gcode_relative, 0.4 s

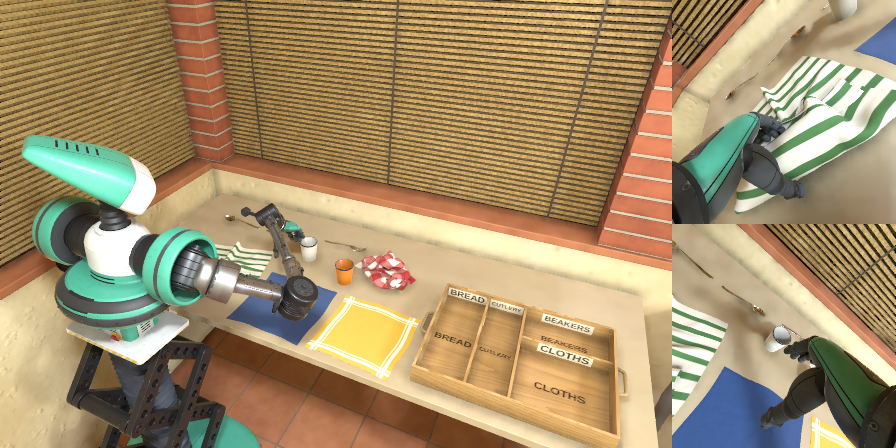R 504 -200 966, 1 1 -100, 100 -1 1, 96, tips 15 -10 123, 21 104 125, 4 104 126, -13 105 122, -28 103 103. L 408 97 823, 0 0 -100, -100 -1 0, 85, tips 15 3 125, 21 -97 125, 4 -97 125, -13 -97 121, -28 -96 107. Base. Camera -626 -960 1915, 76 37 -54, 44 -90 -1

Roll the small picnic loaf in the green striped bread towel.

T1 G91 G1 X9.1 Y17.1 Z-4.0 A0.0 B0.0 C0.5 S92.5
T1 M100 (thumb) 0.4 5.4 1.6
T1 M100 (index) 0.0 -1.7 0.8
T1 M100 (middle) 1.0 -0.1 -0.1
T1 M100 (ring) -0.1 -3.9 0.1
T1 M100 (little) -0.1 -3.3 1.1
T2 G91 G1 X-0.5 Y0.3 Z21.6 A0.0 B0.0 C0.0 S84.8
